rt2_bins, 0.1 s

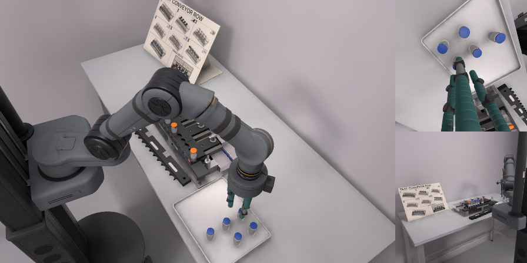R 513 -316 900, 0 0 -100, -95 -31 0, 40. Base. Camera 209 -660 1746, 27 60 -75, 92 -40 1

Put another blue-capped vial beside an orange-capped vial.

0 128 128 123 128 128 128 176 128 128 128
